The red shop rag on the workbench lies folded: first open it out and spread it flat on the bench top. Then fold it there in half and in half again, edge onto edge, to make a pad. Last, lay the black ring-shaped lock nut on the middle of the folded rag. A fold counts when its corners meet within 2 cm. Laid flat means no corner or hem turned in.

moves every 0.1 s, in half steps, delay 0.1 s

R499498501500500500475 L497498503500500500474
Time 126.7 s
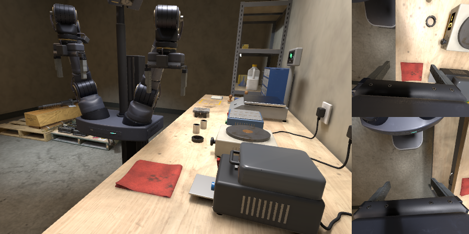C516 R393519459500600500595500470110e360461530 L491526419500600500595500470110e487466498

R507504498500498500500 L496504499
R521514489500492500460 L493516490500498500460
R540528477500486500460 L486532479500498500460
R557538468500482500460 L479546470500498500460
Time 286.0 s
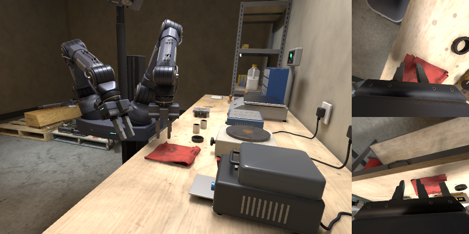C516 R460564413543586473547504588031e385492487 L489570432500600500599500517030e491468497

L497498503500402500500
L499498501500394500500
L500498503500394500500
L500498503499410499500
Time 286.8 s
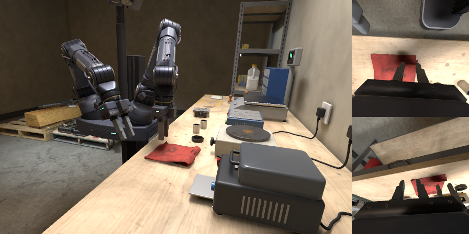C516 R460564413543586473547504588031e385492487 L489570432500600500533500594030e489467496

L503510500500498500497
L504520498500494500500
L501524499
L497524500499498499500e509508484
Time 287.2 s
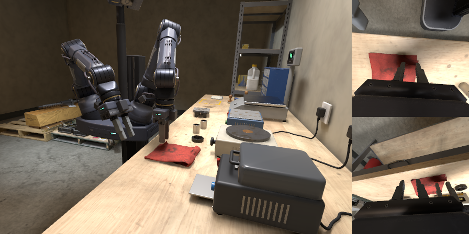C516 R460564413543586473547504588031e385492487 L490573431500600501531499595027e489468494

L497522503
L497518503
L494500503
L493484505
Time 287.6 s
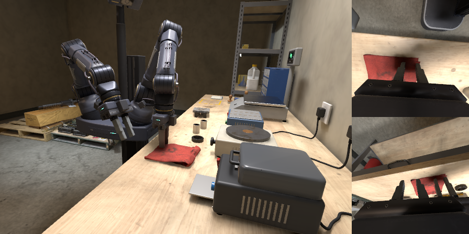C516 R460564413543586473547504588031e385492487 L489578431501600500530500595027e490469492

L490478505
L487482505
L490488505
hold
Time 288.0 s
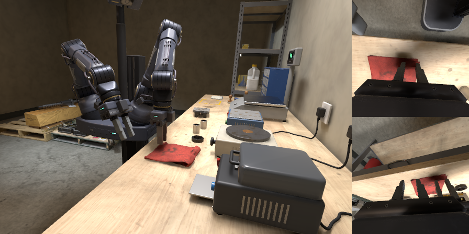C516 R460564413543586473547504588031e385492487 L487574432501600500530500595027e490468494

hold
hold
R487498491 L497502503
R474498478 L496504504
R471498473 L495508506
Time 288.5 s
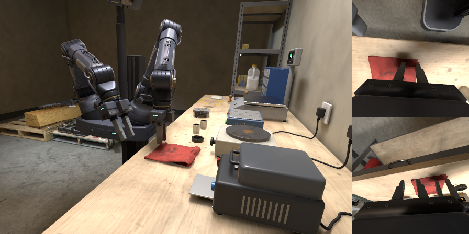C516 R458564411542586473547504588031e384493485 L487574432500600500530500595027e490468494

R475498477 L495512506
R485500489 L497518506
L499520504
L499512504
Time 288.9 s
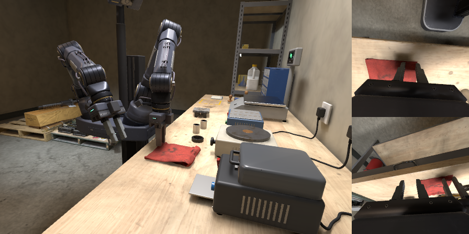C516 R454564407543586473547504588031e383495484 L486577432501600500530500595027e490468493

hold
L499502501
L499502501501500501490
L499502501501500501490
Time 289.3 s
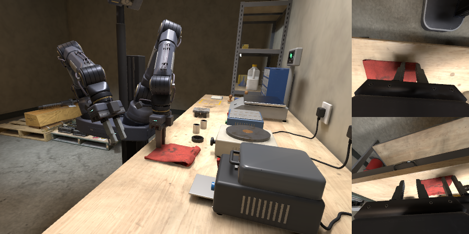C516 R454564407543586473547504588031e383495484 L486579432500600500530500595027e490469492

L499502501500500500490
L499502504500500500490
L499502504500500500491
L499502504500500500494
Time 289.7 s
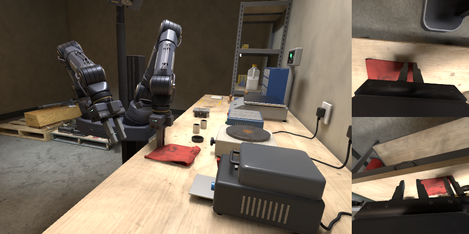C516 R454564407543586473547504588031e383495484 L486579432500600500530500595007e490469492

hold
L499502504500500500495
hold
hold
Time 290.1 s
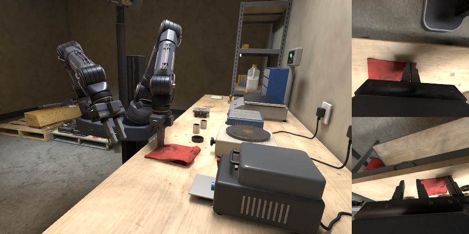C516 R454564407543586473547504588031e383495484 L486579432500600500530500595002e490469492

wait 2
L494496497
L491490492
L488492486
L487496485500500500511
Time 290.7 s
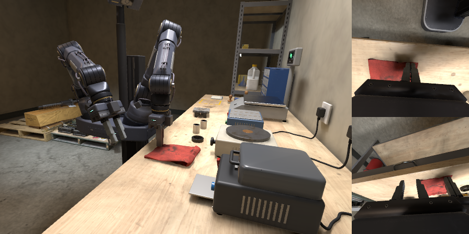C516 R454564407543586473547504588031e383495484 L485578430500600500530500595002e490469491

hold
L496498499
hold
L499496501499500499510
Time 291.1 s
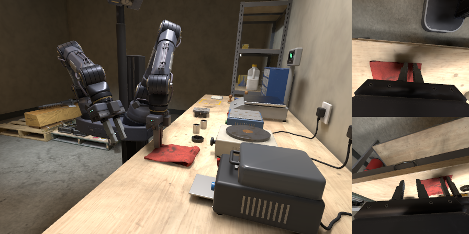C516 R454564407543586473547504588031e383495484 L484578429500600501530499595013e489470490

L500492506
L503488508500500500509
L505484510
L503486508
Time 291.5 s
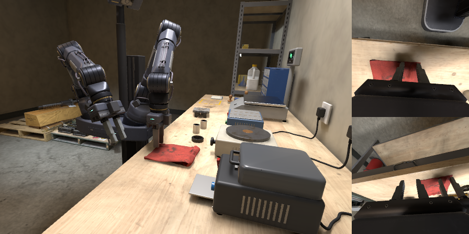C516 R454564407543586473547504588031e383495484 L485576430500600500530500595032e489469492

L502490507
hold
hold
hold
L505506513496500502500
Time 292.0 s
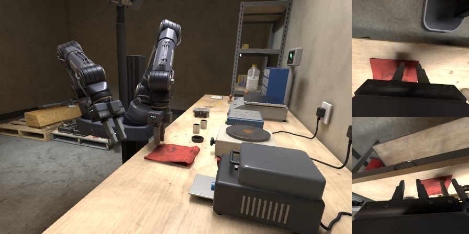C516 R454564407543586473547504588031e383495484 L485575430500600500530500595032e489468493

L508512521492500503500
L508518518
L502518507
R499498501 L497512503
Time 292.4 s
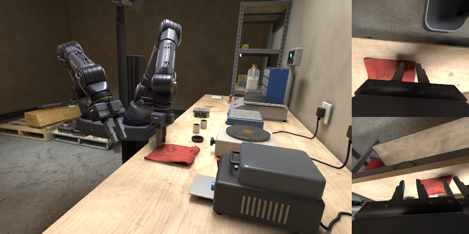C516 R454564407543586473547504588031e383495484 L487578433499600497530503595032e490468495

L499502501500500500494
hold
L497500497500500500490
L497500494500500500490
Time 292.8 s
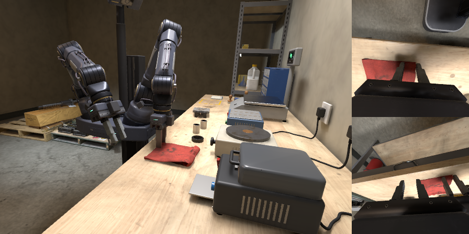C516 R454564407543586473547504588031e383495484 L487579433499600497530504595029e490468494

L497500494500500500490
L496500496500500500490
L497502497501500499496
L496502496
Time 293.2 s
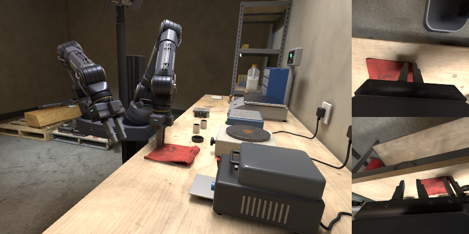C516 R454564407543586473547504588031e383495484 L486579431499600496530504595008e490468493

L496502496500500500495
L497502494
L497502497
L497502497
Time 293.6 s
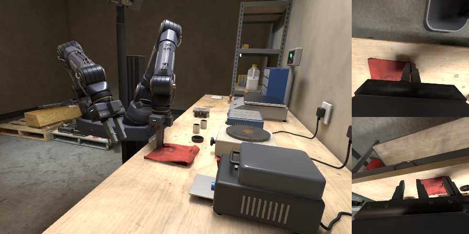C516 R454564407543586473547504588031e383495484 L486579430499600497530504595003e490469491

hold
hold
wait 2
R503498503500498500500 L499498501499504504500
R507500504499498499500 L500496500497508509500
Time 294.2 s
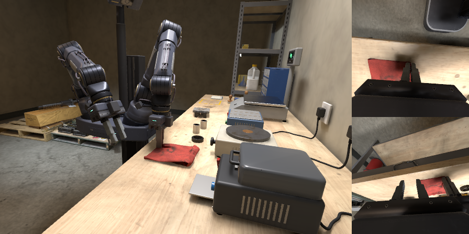C516 R454564407543586473547504588031e383495484 L486579430498600497530504595003e490469491

R514502505498496496500 L503490500499512516500
R519500506498496493500 L504484501499516518500
R521502506498494493500 L506484500499520521500
R527504506498494493503 L504484498498520523500
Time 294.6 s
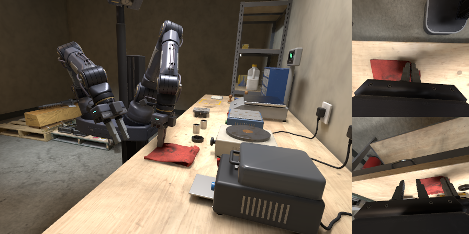C516 R458565408546585474545503589031e383496483 L486577429486599497539508592003e492470493

R537508504500494492500 L507486495499518521500
R548510504500492492504 L508488494499516518500
R552512502498492490500 L511492494501516517500
R551512501498494490500 L511492494499514516500
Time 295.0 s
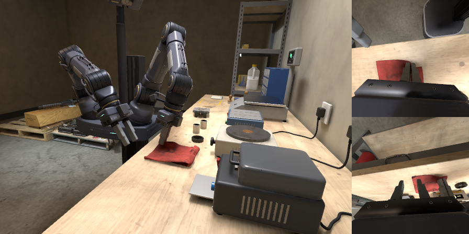C516 R465567408551582476541501591035e386500481 L488574428473596499548515586003e495471491

R543508501498496493500 L510492495499512513500
R531504502500496494500 L506494497499508510500
R514502502
R503500503 L500498503499502501500
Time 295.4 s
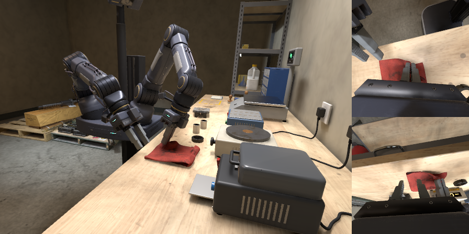C516 R475569408557579478537499593035e391507479 L490573426463593501554520582003e498474489

R500498503499500499500
hold
R497498503 L499498501
R497498503
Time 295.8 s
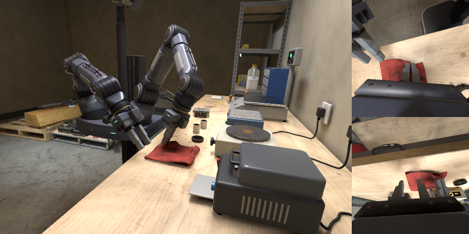C516 R475569408558579478537500593035e391507479 L490573427463593501554521581003e498474489

hold
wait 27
R507508493503500500492
R513518483504500498489
R515524484504500498500
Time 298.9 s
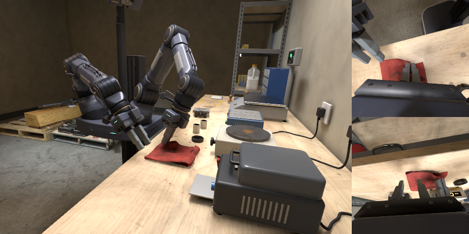C516 R476571406558579479537498593035e393512478 L490573427463593501554521582003e498474489

R510526490504500498500
R506526497
R503522500
R500512503
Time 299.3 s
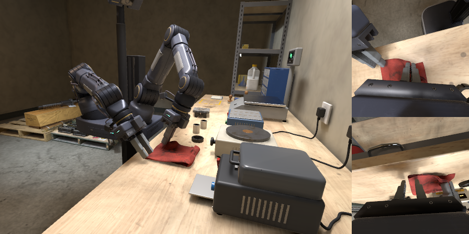C516 R479576404558579481537496593024e396519476 L490573427463593501554521582003e498474489

R497504503499500499494
R499498504
R500498508500500500488
R502498510
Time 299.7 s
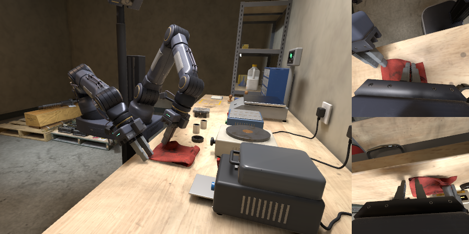C516 R479577404559578480537496593023e396519476 L490573427463593501554521582003e498474489

R500498508499500501491
R500500508
R500500511500500500495
hold
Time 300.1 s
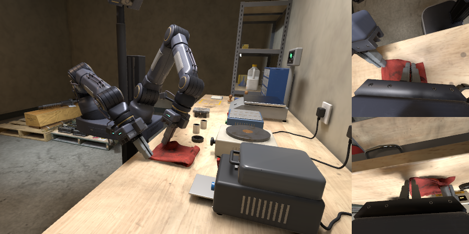C516 R479577405558579480537496593006e396517477 L490573427463593501554521582003e498474489

R500500508
hold
hold
hold
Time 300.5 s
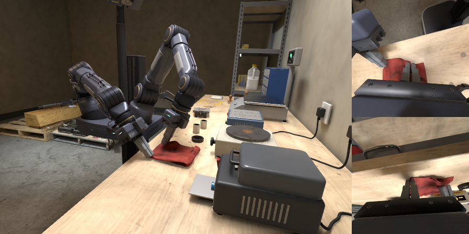C516 R480577406558579480537496593002e395516477 L490573427463593501554521582003e498474489

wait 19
R499482504501506499500 L504484498497506500500
R500464506504514496500 L511468497496512499500
R503442508508524494500 L517452497493518499500
R503432511510530493500 L518440495489524500500
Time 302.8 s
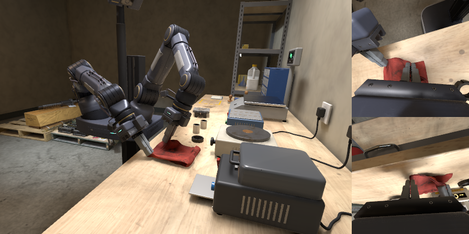C516 R480573407558578478543493590002e395511479 L492569426463593502559522578003e497473490

R503428514511532491500 L521436495487526499500
R503430517511534491500 L523436496487528499500
R503434517511534491500 L521438498487528499500
R504432520511534491500 L521438498486528501500
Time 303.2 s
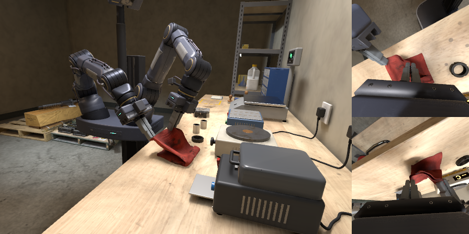C516 R481560409557577471560484578002e395502484 L496557424464593500571527565003e496471493

R504434520511534491500 L520438499486528501500
R504436523512536490500 L518440501487528499500
R502438524512536490500 L514442502486528498500
R500442527511534491500 L512446505487528499500
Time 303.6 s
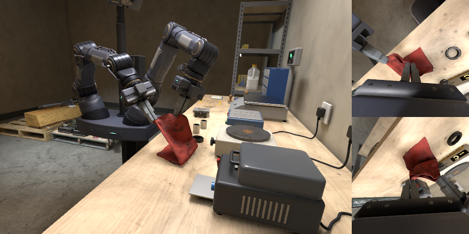C516 R482546413554576463577473558002e397492492 L501544424464593499583533545003e496470496

R500444530511534491500 L507446507487528499500
R500446533511534491500 L506450508487528499500
R500446533511536491500 L505450510487528499500
R498448534511536491500 L505450510486528501500
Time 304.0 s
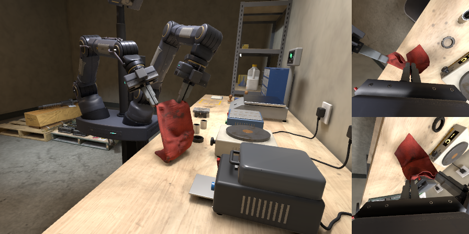C516 R482534419549575456586463535002e400484502 L503533425464593497590536524003e495469499

R500448533511534491500 L503450508486528501500
R498444534511534491500 L503448508487528499500
R500440535512534490500 L502442510487528499500
R500434535512534490500 L499436510487528499500
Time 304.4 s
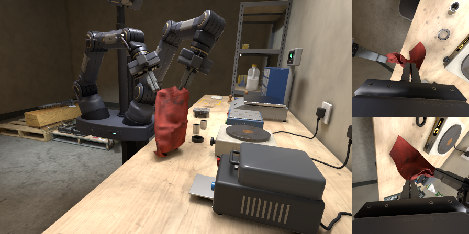C516 R482521426541576450589455505002e404478513 L505521426464593495593536498003e494468501

R500426535511534491500 L496428510487526499500
R497422535510532493500 L495426509487526499500
R497434530508526494500 L495436509490520499500
R498454520504516496500 L496456507494514500500
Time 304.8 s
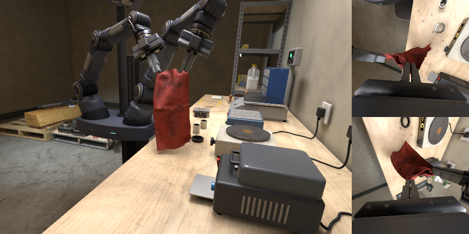C516 R483505433534578447584449480002e408479517 L504506428463593494591534476003e493467501

R499476510503508497500 L496476504
L497492503499502501500
hold
hold
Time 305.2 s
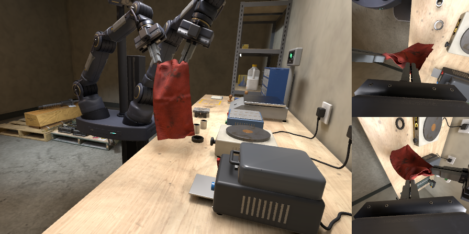C516 R483501435533578447582449474002e409479517 L504502428462592494590535472003e494468501

hold
hold
hold
hold
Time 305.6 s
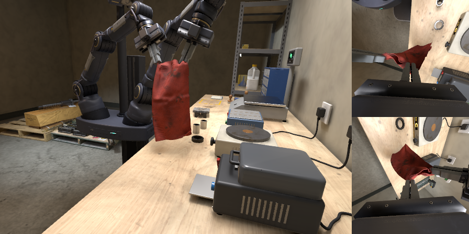C516 R483501435533578447582449474002e409479517 L504502428462592494590535472003e494468501

hold
hold
hold
hold
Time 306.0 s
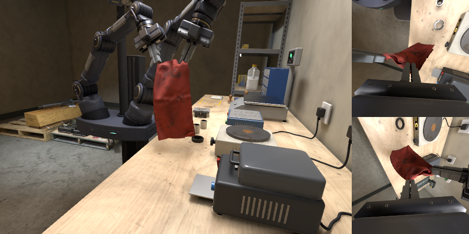C516 R483501435533578447582449474002e409479517 L504502428462592494590535472003e494468501

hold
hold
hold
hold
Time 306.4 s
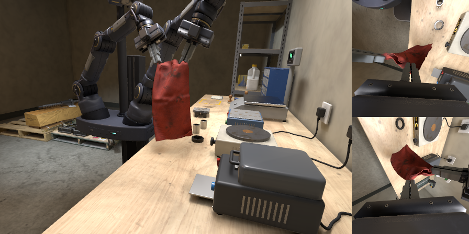C516 R483501435533578447582449474002e409479517 L504502428462592494590535472003e494468501

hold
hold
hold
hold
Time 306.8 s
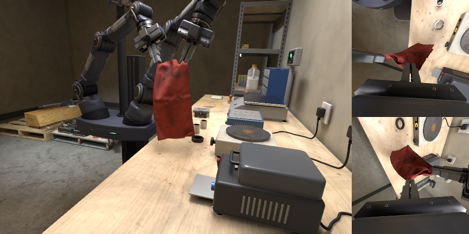C516 R483501435533578447582449474002e409479517 L504502428462592494590535472003e494468501

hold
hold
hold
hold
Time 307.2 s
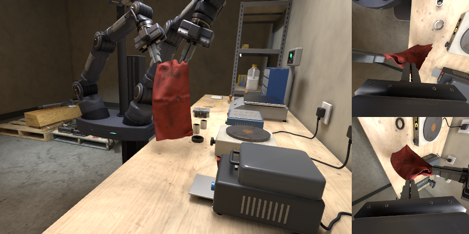C516 R483501435533578447582449474002e409479517 L504502428462592494590535472003e494468501

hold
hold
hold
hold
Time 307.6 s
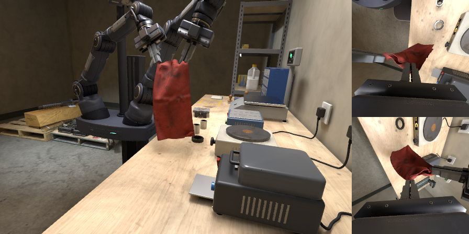C516 R483501435533578447582449474002e409479517 L504502428462592494590535472003e494468501

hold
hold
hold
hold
R501498520 L503502517500500497500
